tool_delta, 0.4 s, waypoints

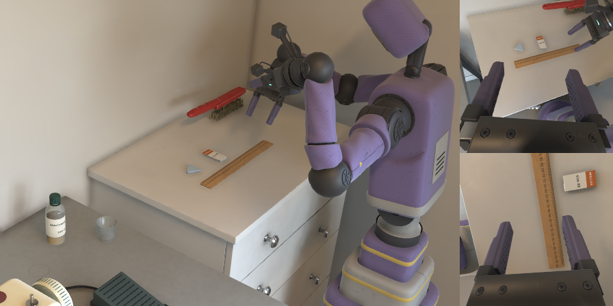R 164 887 1785, -35 82 -46, -80 -1 60, 54. L 150 675 1535, -45 52 73, 84 -3 54, 68. Camera 1017, 5 49 87, 100 -10 0

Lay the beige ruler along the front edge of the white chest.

R478516583504485495500 L500500500500500500500
